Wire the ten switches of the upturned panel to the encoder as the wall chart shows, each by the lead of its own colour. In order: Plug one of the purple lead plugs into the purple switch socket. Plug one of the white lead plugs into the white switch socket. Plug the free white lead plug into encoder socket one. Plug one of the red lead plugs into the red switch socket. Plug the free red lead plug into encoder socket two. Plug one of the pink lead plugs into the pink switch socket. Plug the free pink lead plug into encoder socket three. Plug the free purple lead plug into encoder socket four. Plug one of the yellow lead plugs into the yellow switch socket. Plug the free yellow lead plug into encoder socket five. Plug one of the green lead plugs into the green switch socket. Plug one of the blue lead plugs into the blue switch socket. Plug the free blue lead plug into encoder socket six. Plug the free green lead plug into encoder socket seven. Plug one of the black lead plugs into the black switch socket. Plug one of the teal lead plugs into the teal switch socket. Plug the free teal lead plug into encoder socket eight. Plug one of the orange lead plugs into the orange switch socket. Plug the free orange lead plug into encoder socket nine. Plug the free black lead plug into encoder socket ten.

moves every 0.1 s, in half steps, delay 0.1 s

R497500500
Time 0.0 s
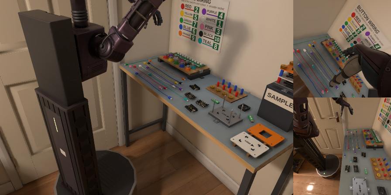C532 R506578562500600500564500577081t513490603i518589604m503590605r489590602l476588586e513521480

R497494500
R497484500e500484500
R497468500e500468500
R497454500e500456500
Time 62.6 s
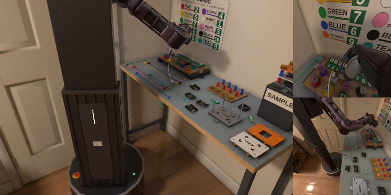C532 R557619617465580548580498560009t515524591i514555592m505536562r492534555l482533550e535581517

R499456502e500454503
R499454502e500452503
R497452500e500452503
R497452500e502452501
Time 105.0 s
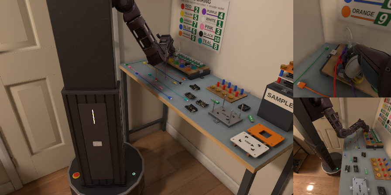C532 R535643628469584544582501557003t516529590i516550592m506538552r491537546l482536542e513610530

hold
hold
hold
hold
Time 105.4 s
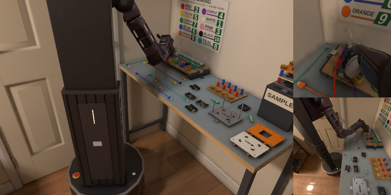C532 R535643628469584544582501557003t516529590i516550592m506538552r491537546l482536542e513610530

hold
hold
hold
hold
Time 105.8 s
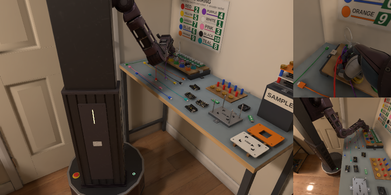C532 R535643628469584544582501557003t516529590i516550592m506538552r491537546l482536542e513610530

hold
hold
hold
hold
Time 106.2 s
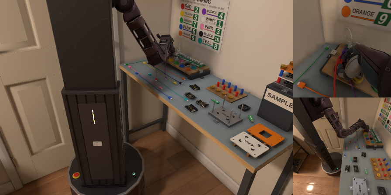C532 R535643628469584544582501557003t516529590i516550592m506538552r491537546l482536542e513610530

hold
hold
hold
hold
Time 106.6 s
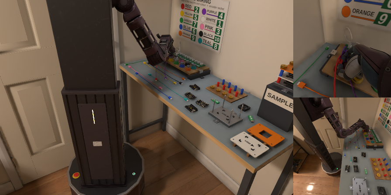C532 R535643628469584544582501557003t516529590i516550592m506538552r491537546l482536542e513610530

hold
hold
hold
hold
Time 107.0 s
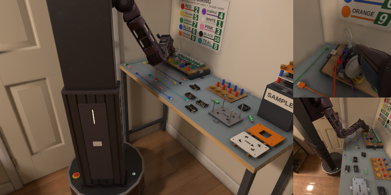C532 R535643628469584544582501557003t516529590i516550592m506538552r491537546l482536542e513610530

hold
hold
hold
hold
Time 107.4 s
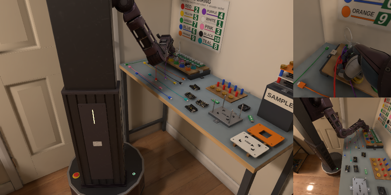C532 R535643628469584544582501557003t516529590i516550592m506538552r491537546l482536542e513610530

hold
hold
hold
hold
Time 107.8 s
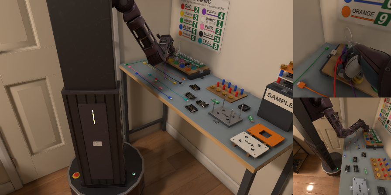C532 R535643628469584544582501557003t516529590i516550592m506538552r491537546l482536542e513610530

hold
hold
hold
hold
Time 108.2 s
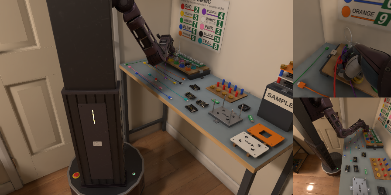C532 R535643628469584544582501557003t516529590i516550592m506538552r491537546l482536542e513610530

hold
hold
R497504500
R497500500500500500500t501516491i502484490m500499502r500499501l500499501
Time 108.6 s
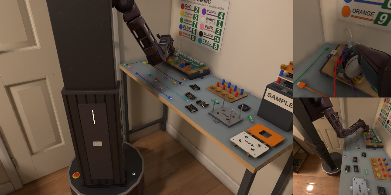C532 R535643628469584544582501557003t516529590i516550592m506538552r491537546l482536542e513610530

Rt500508496i501493495m500499506r500498504l501498502
Rt499499500i499502499r500499505l501497505
R499500502t499497500i499504499m500498507r500499505l500499504
R500498500i499504500m500500505l500499503
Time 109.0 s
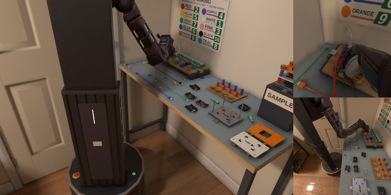C532 R535643628469584544582501557002t516529590i516550592m506537557r491535550l482533545e513610530

R503496495t499497500i499503500m500500504
R508490486t499497500i499503500r500500502l500500501
R515482476t500498500i500501500l501500501
R518476468l501500501
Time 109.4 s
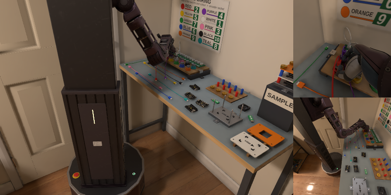C532 R536643627469584544583501556008t514525590i515554591m506537562r491535553l482533548e513609529

R513482478r500500501l501500501
Rl500500501
Rl500500501
Rr500499501l500500501
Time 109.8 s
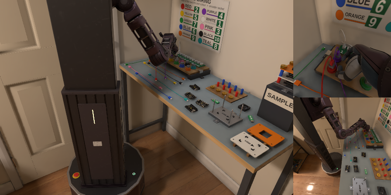C532 R539639623469584544582501557009t515524590i515555591m506537562r491535554l482533549e516608525

R497498500
R498494499e507492497
R498486499e507482497
R497472500e504468498
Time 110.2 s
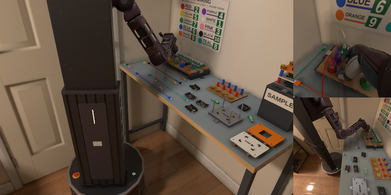C532 R539639623469584544583501556009t515524590i515555591m506537562r491534555l482533550e516607525

R497456500e502458501
R497444500e503452500
R499442502e504452501
R499448502e503454500
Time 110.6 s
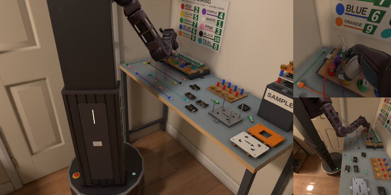C532 R539631623469584544583501556009t515524590i515555591m506537562r491534555l482533550e517600524

R497456500e500456500
R497458500e500456500
R497456500e501454498
R498456499e501454498
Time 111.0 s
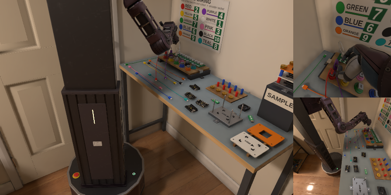C532 R539621623469584544583501556009t515524590i515555591m506537562r491534555l482533550e517591525

R498456499e500454500
R497456500e500454500
R497460500e499456502
R499474502e497464500
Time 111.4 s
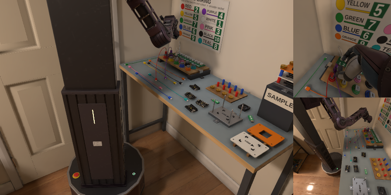C532 R539613623469584544583501556009t515524590i515555591m506537562r491534555l482533550e517581524

R499488502
R497498500
hold
hold
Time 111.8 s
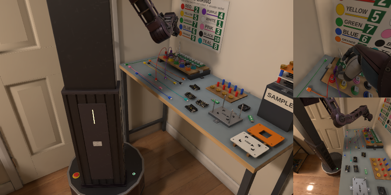C532 R539609623469584544582501557009t515524590i515555591m506537562r491534555l482533550e516577525

hold
R495476497501500498500t499499500i499502500
R490458490502502497500
R475456473506508485500t500499500
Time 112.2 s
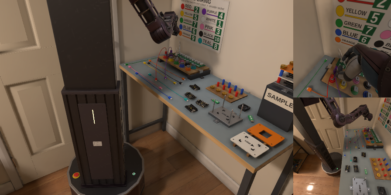C532 R539607623470584544583500556010t514524590i514556592m506537562r491534555l482533550e516577524

R461472451508516471500
R456504434508524461500
R458536428503530458500
R469562434491534457500e373532462
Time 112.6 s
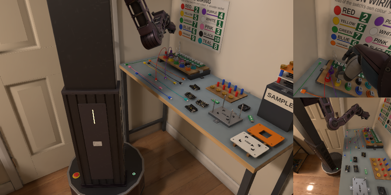C532 R533604612492586550587481545011t515523590i514557592m506537562r491534555l482533550e505582516

R482570443483536458500e403520481
R494572454476536461500e437512502
R499572460471536465500e463512518
R503568465466536469500e480510532
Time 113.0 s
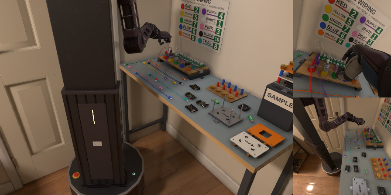C532 R531617601528589537588461528011t515523590i514557592m506537562r491534555l482533550e485587511

R507568466464536472500e478512545
R507566466459534478500
R505566465454532485500
R502564462451530493500
